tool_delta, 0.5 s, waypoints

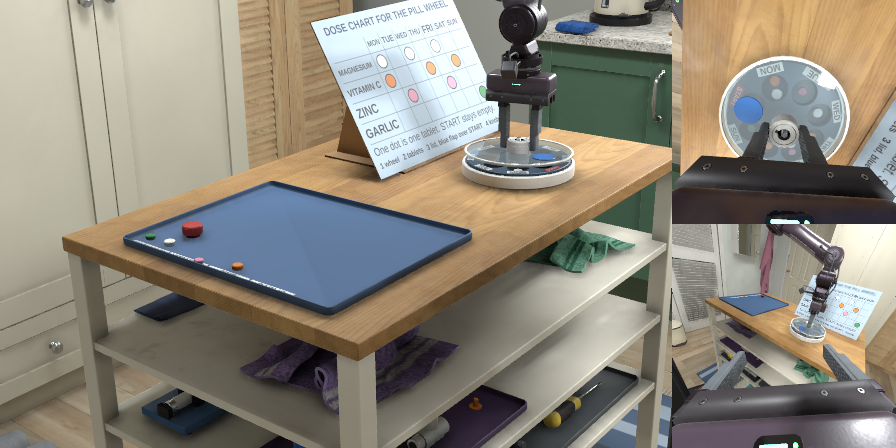R 692 380 1489, -96 23 16, 10 -28 96, 110. L 301 505 1700, 0 100 0, -88 0 48, 41. Base. Camera 564, -1 36 93, 100 4 0

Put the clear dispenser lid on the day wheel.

R500500500 L501500511500500500490 B500500500
